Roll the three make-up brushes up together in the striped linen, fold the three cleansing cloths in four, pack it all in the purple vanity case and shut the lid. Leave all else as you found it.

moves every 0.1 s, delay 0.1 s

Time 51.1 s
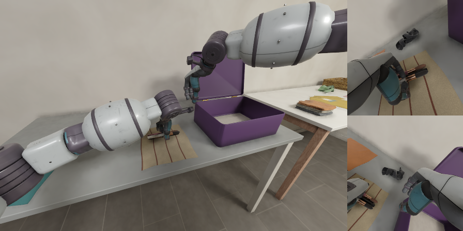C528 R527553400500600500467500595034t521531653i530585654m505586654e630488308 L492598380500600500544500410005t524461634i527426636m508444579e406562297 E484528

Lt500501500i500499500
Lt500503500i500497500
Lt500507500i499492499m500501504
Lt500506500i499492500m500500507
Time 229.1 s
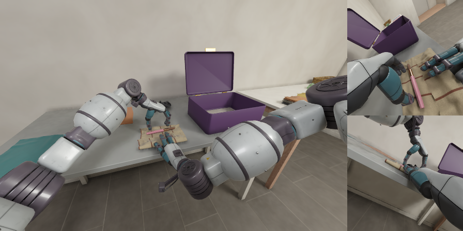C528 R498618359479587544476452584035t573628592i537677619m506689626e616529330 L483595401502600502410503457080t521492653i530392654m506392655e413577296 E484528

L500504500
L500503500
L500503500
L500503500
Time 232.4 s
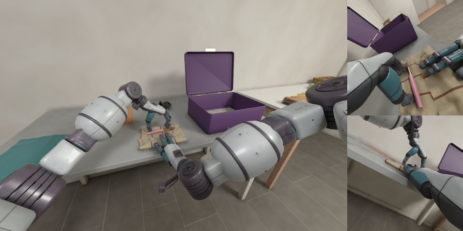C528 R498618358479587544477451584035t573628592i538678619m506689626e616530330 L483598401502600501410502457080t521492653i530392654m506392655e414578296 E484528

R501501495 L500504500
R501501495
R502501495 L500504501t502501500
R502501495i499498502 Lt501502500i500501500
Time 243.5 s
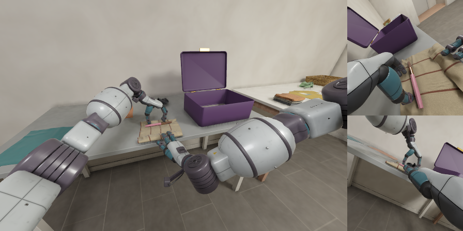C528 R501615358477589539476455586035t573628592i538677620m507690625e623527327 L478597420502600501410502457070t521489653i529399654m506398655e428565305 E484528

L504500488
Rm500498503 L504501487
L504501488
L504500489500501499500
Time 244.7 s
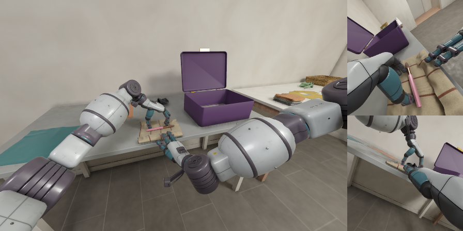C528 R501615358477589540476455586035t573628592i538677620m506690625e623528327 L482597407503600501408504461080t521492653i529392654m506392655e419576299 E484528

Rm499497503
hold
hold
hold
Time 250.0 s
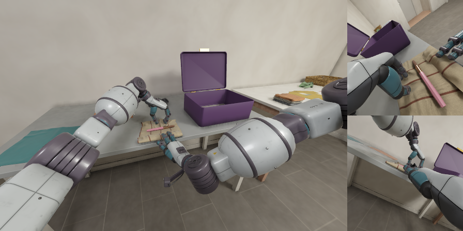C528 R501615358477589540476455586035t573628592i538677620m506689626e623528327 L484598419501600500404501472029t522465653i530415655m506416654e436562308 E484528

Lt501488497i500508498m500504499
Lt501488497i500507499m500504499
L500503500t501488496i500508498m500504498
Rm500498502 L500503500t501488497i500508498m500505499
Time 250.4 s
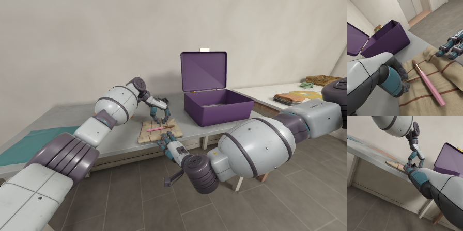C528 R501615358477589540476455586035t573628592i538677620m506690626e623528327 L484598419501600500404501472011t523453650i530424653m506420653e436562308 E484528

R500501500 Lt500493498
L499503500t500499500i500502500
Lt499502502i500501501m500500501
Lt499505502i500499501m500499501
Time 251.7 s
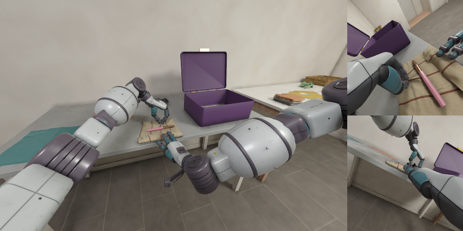C528 R501615358477589540476455586035t573628592i538677620m506690626e623528327 L484598419502600500404502472000t523447650i530429653m506429652e436563308 E484528

Rm499498503
L500504500m500501500
Lt502484493i499513495m500501500
L500504500m500502500
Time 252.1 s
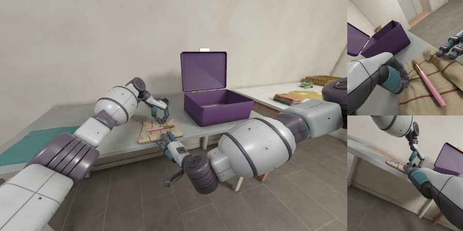C528 R501615358477589539476455586035t573628592i538677620m506690626e623528327 L484598419502600500404502472000t523446650i530429653m506432651e436563308 E484528

hold
hold
Rm500497502 Li499514495
L500501501500500500500
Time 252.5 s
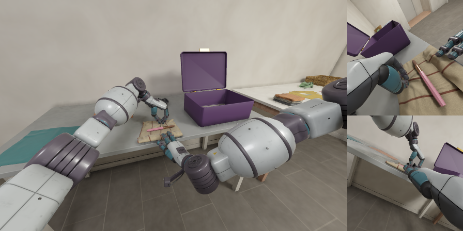C528 R501615358477589540476455586035t573628592i538677620m506690626e623528327 L484598419502600500404502472000t522446650i530429653m506433651e436563308 E484528

hold
L500500501t502483493
L500498500
L500497501
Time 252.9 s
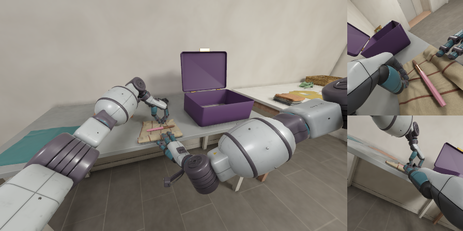C528 R501615358477589540476455586035t573628592i538677620m506689625e623528327 L484598419502600500404502472000t522446650i530429653m506433651e436562308 E484528

L499498502
L499499504i500515495
Rm499498503 L499500505
L500500506e505489503
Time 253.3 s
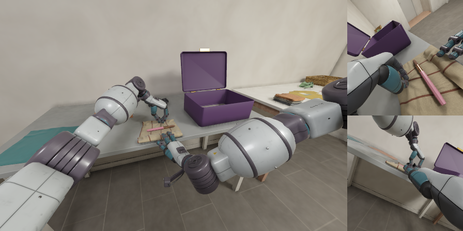C528 R501615358477589540476455586035t573628592i538677620m506689625e623528327 L483597419502600500404502472000t522446650i530429653m506433651e437561308 E484528

L499500506m500502500e505487503
Rm500498503 L498499506e505487503
L499499505e505489502
L499501504t502483493e504492502
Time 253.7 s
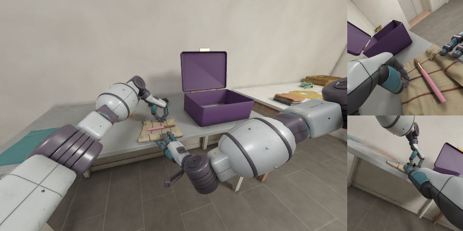C528 R501615358477589540476455586035t573628592i538677620m506690626e623527327 L483597422502600500404502472000t522446650i530429654m506433652e439556310 E484528

hold
Rm500498502 L499501501
Li499515494
hold
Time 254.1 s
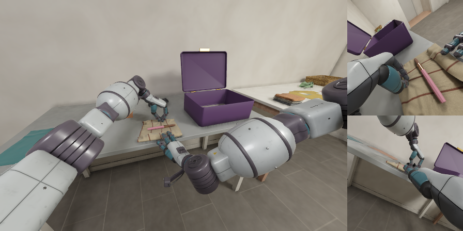C528 R501615358477589540476455586035t573628592i538677620m506690625e623528327 L482597423502600500404502472000t522446651i530429654m506433652e440554310 E484528

Rm499497503
hold
R500501501m499497504 L500500501
R499501503 L499500503
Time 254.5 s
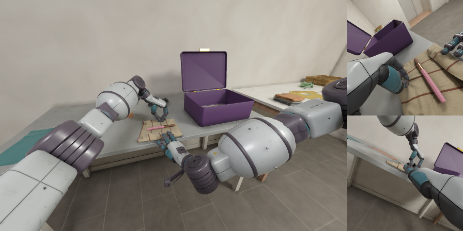C528 R501615358477589540476455586035t573628592i538677620m506690625e623528327 L482597423502600500404502472000t522446651i530429654m506433652e440554310 E484528

R499501505 L499500506
R498501508m500496504 L499500509
R497501510 L498500510
R497501511 L499499507e539467504
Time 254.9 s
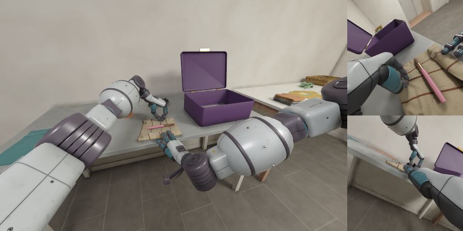C528 R501615360477589540476455586035t573628592i538677620m506690625e623527327 L482597425502600500404502472000t522446651i530429654m506433652e446549311 E484528

R498501509m500497503 Le533474501
L499500501
R499501502
hold
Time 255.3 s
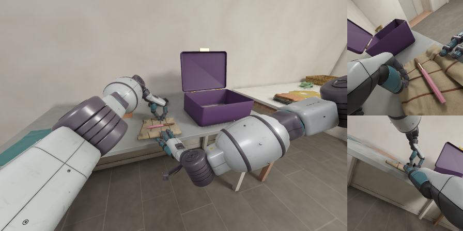C528 R500615363477589540476455586035t573628592i538677620m507689626e621527327 L481597426502600501404502472000t522446651i530429654m506433652e458539313 E484528

hold
hold
hold
hold
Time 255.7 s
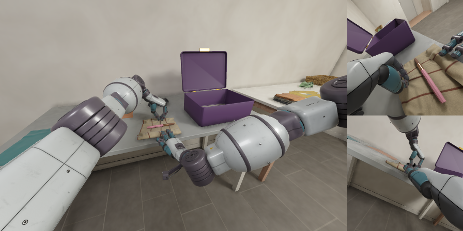C528 R500615363477589540476455586035t573628592i538677620m506689626e621527327 L481597426502600501404502472000t522446651i530429654m506433652e458539313 E484528

hold
B507500500
B520500500
B531500500
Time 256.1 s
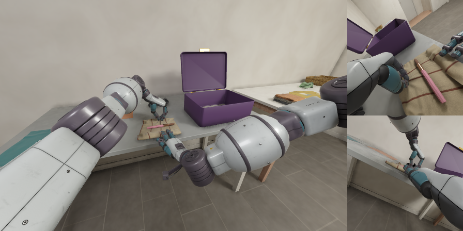C527 R500615364477589540476455586034t573628592i538677620m506688627e621527327 L481596427502600501404502472000t522446651i530429654m506433652e458540313 E484528

Rm499500501 B530500500
B518500500
Rm499497503
Rm500498503 L501496496501500501500t502482493
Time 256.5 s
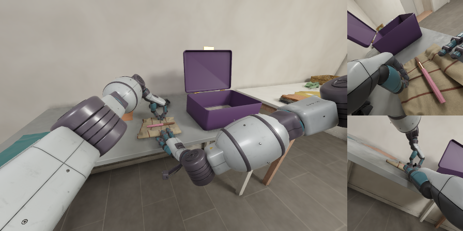C528 R500615363477589539476456586036t573628592i538678619m506692623e622526326 L481597426502600500404502472000t522446651i531429654m506433652e458539311 E484528

Rm500496504 Le505496499
Le506496499
Rm500499501 Lm501503499e503498499
Rm500498502 Li499516494e500500499
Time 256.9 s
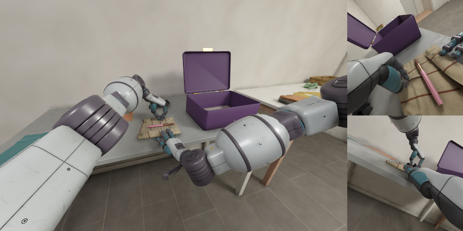C528 R500615363477589539476455586035t573628592i538678619m506690625e622527327 L481597426501600501404501472000t522446651i530429654m506433652e459538312 E484528

Le500500499
Le500500499
Le500500499
Le500500499
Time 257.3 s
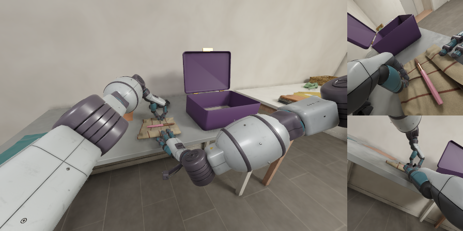C528 R500615363477589540476455586035t573628592i538678619m506690625e622527327 L481596427501600501404502472000t522446651i531429654m506433652e459538313 E484528

R500500500500500500500 Lt502482492
Rm500497503
hold
hold
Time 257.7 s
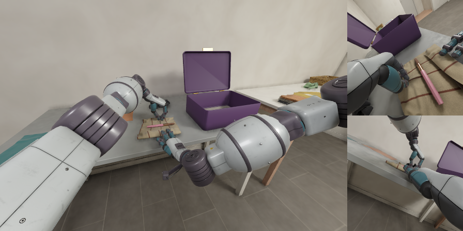C528 R500615363477589540476455586035t573628592i538678619m506689626e622527327 L481597426501600501404501472000t522446651i531429654m506433652e458539313 E484528

hold
Le487511500
Rm499499502 L500501499t501488495i499512496m500501499e473521499
Lt500503500i499502499m499495501
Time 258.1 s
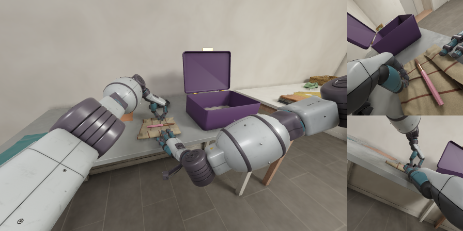C528 R500614363477589540476455586035t573628592i538678619m507689626e621527327 L481596427501600501404501472000t522446651i531429654m506433652e456540313 E484528

Lt500514502i499494500m499490502
Lt500516502i499493500m500490502
Lt500514502i500492501m500494501
Lt500505501i500497501
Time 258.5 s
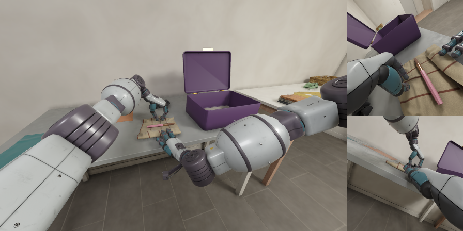C528 R500615363477589540476455586035t573628592i538678619m506690626e621527327 L481597426501600501404501472015t522459653i530424654m506423654e451544312 E484528

Lt500502500i500499500m500499500
Rm500498502 Lt500502500i500498500m500497500
hold
hold
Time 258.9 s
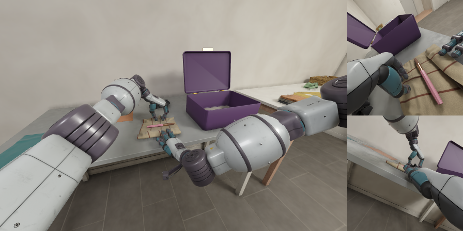C528 R500615363477589540476455586035t573628592i538678619m506690626e622527327 L481597426501600501404502472022t522463653i530421654m506421654e451544312 E484528

Lt500502500i500498500m500499500
Lt500503500i500497500m500497500
Lt500503500i500497500
hold
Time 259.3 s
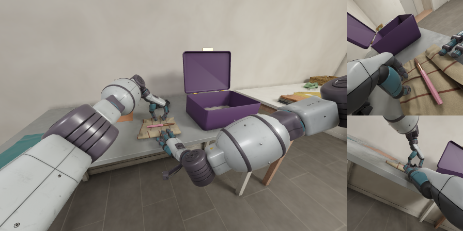C528 R500615363477589540476455586035t573628592i538678619m506689626e622527327 L481597426501600501404501472027t521466653i530418655m506418654e451544312 E484528

Li500499500m500499500
Lt500503500i500497500m500497500
hold
hold
hold
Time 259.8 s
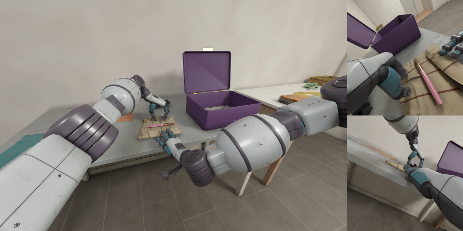C528 R500615363477589540476455586035t573628592i538678619m506689626e622527327 L481597426501600501404501472035t521470653i530414655m506414654e451544312 E484528

Lt500504500i500496500m500497500
hold
Lm500497500
Rm501499502 Lm500499500
Lt500503500i500498500m500497500
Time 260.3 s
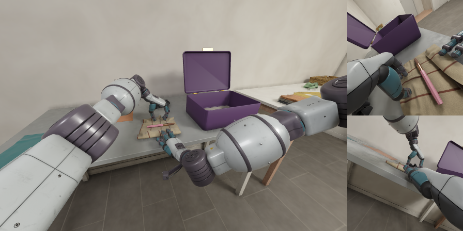C528 R500615363477589540476455586035t573628592i538678619m506690626e622527327 L481597426501600501404501472042t521473653i530411655m506411654e451544312 E484528

Lm500498500
Rm500498501
Rm500499500
Rm500498501
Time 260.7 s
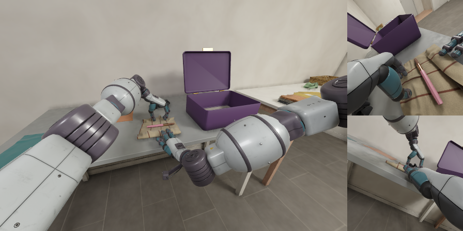C528 R500615363477589540476455586035t573628592i538678619m507690626e622527327 L481597426501600501404501472046t521475653i530409655m506409655e451544312 E484528

hold
hold
Rm499498502
L500499500t501503500i500497500m500496500
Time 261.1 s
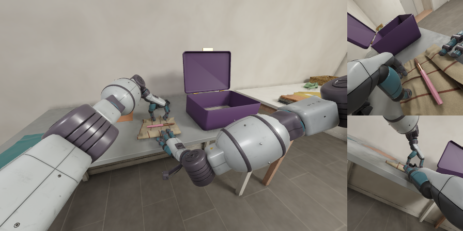C528 R500615363477589540476455586035t573628592i538678619m507689625e622527327 L481597426501600501404501472046t521475653i530409655m506409655e451544312 E484528

Rm499499502 L500498498t501507500i500493500m500493500
L500497496t500510500i500490500m500490500
L498498495t500511500i500489500m500490500
L500498494t500510500i500490500m500490500e476512495
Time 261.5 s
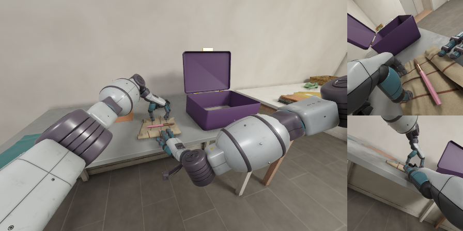C528 R500615363477589540476455586035t573628592i538678619m506690625e622527327 L481596425501600501404501472063t521483653i530400655m506400655e447547312 E484528

L500499493500499499500e475512495
L500500492500498499500
L500500492
L500501492500499499500
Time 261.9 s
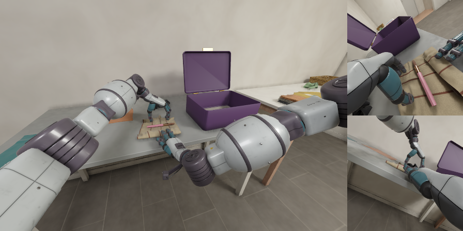C528 R500615363477589540476455586035t573628592i538678619m506690626e622527327 L481595422501600501405502470078t521491653i530393655m506392655e437552310 E484528

L500501493500499499500
L500501493
Rm500498502 L499500495500499499500
hold
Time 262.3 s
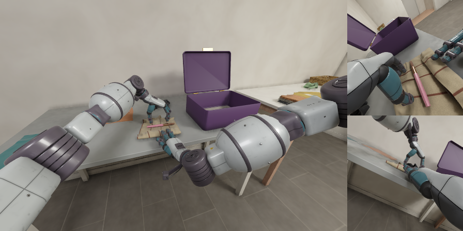C528 R500615363477589540476455586035t573628592i538678619m506690626e622527327 L481596419502600501405502469078t521491653i530392655m506392655e430557307 E484528

L500500499
L500501500499500500500
L500501500
hold
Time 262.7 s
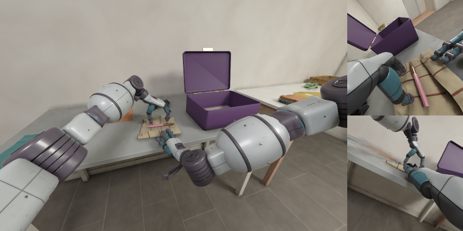C528 R500615363477589540476455586035t573628592i538678619m506689626e622527327 L481596419503600501405503468079t521491653i530392655m506392655e429558307 E484528

Rm500499502 L500500499
L500501497
L501502495
L501502493
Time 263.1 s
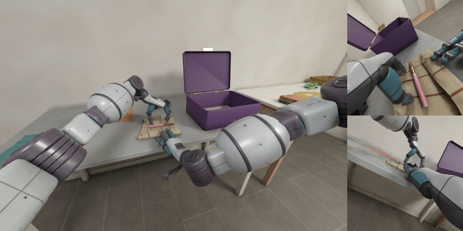C528 R500615363477589540476455586035t573628592i538678619m506690626e622527327 L481596418503600501405503468079t521491653i530392655m506392655e428558307 E484528

Rm500498501 L502501491
L502501491
L502501491
L502501491500500500500
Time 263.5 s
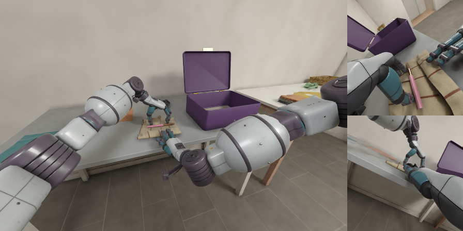C528 R500615363477589540476455586035t573628592i538678619m506689626e622527327 L482596414502600501405503468079t521491653i530392655m506392655e424561305 E484528

L502500491
L501500491
Rm500498502 L501500491
L503500491
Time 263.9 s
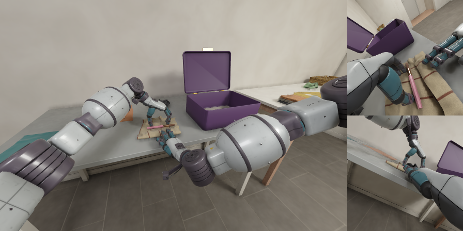C528 R500615363477589540476455586035t573628592i538678619m506689625e622527327 L483596410502600501405502468079t521491653i530392655m506392655e420564303 E484528

Rm500499502 L503500491
L502501491
L501501492e491501496
L502500493
